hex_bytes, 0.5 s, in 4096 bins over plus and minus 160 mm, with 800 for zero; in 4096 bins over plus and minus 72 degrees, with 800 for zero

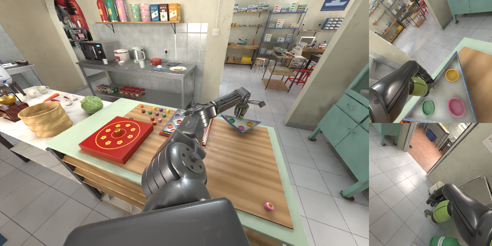R 342 317 -478, -1 100 0, 100 1 -8, 15, tips 15 32 125, 21 62 125, 4 62 125, -12 62 122, -27 64 109. L 367 476 672, 0 100 0, -61 0 -80, 0, tips 17 -43 123, 16 -56 125, 4 -52 124, -12 -47 120, -27 -51 109. Base. Head 80 37. Camera 547, 0 61 79, 100 0 0

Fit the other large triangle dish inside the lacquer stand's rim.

7FE7F47FC800800800D8B8008008008008008008008008008008008008008008005EEAEC7977D37EDB4DFFF7EE7FF80880A80C7F37F97F780D800800800800800800800800800800800
